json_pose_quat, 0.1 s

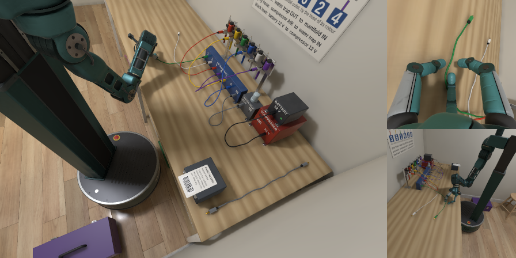R 170 512 782, 12 76 -63, 90 18 39, 29, tips 0 -23 152, 20 12 152, -20 11 152. Base. Camera 441 -419 1432, 3 55 -84, 99 9 9
{"arm": {"position": [0.170, 0.512, 0.782], "rotation": [0.185, -0.511, -0.746, -0.385], "gripper": 0.029, "thumb": [0.000, -0.023, 0.152], "index": [0.020, 0.012, 0.152], "middle": [-0.020, 0.011, 0.152]}, "base": [0.000, 0.000, 0.000]}

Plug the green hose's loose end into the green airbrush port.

{"arm": {"position": [0.164, 0.481, 0.780], "rotation": [0.170, -0.534, -0.732, -0.387], "gripper": 0.031, "thumb": [0.000, -0.026, 0.153], "index": [0.020, 0.011, 0.152]}}
